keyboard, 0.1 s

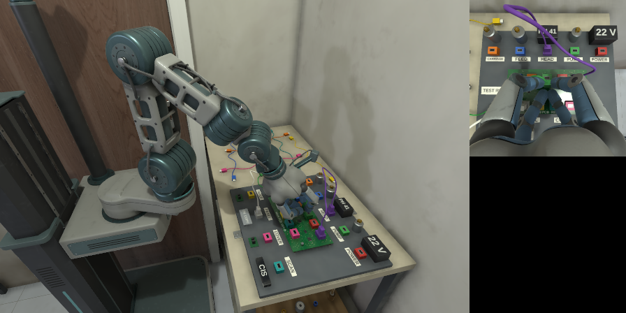R 158 492 474, 48 87 10, -45 35 -82, 13, tips 0 -21 158, 19 0 158, 0 11 155, -12 0 154. Base. Camera 562, -3 56 83, 100 5 0

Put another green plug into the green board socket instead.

> d5 f2 w1 x13
